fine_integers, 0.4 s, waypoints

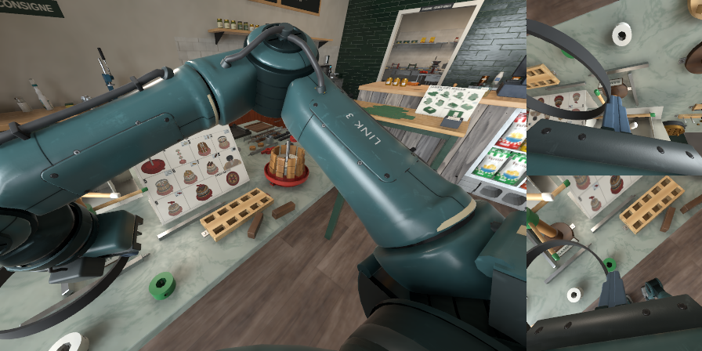R 380 65 247, 42 -16 -89, -28 -96 4, 0. L 429 254 247, 43 -10 -90, 26 97 2, 0. Base. Camera 106 -44 528, 71 -42 -57, -51 -86 0
38033,6489,24749,29298,-4088,6891,0,42895,25385,24667,3529,26579,-575,0,0,0,0

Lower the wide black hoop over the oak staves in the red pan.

38118,7293,24978,29634,-4003,7044,0,42608,24487,24759,3701,26555,-947,0,513,-1828,44
